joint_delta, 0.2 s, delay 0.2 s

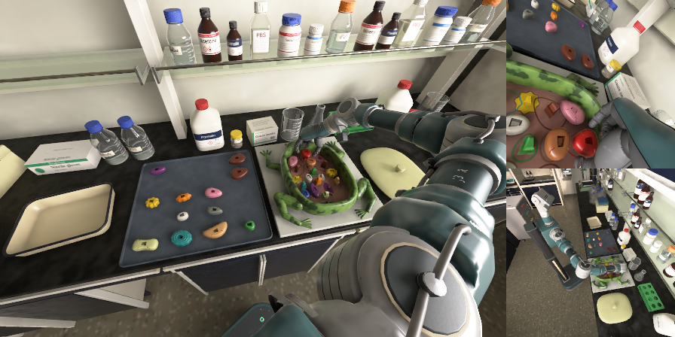R joints 96 93 -119 75 134 -50 -74, 417 -557 56, 0 -1 -100, 83 56 0, 31, tips 15 14 124, 15 78 125, 6 44 72, -10 40 62, -22 40 57. Torso joints 682. Base. Head -38 49. Camera 113 -54 599, 51 -40 -76, -61 -79 0

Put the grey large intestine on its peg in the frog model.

R532525541522435449556501t499500500m500500502r500499504l500500501 T498 B500500500 E501500
